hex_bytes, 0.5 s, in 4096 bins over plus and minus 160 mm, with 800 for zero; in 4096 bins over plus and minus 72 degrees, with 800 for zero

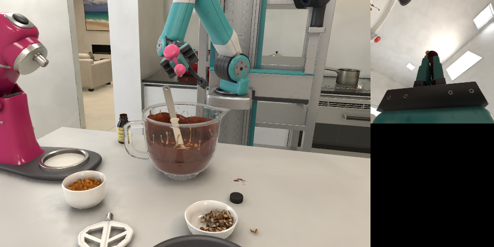R -14 102 760, 1 8 -100, 83 -56 -3, 9. Camera 418, 0 32 95, 100 -1 0

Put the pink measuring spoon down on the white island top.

8CC85678A87B937ADDFFF
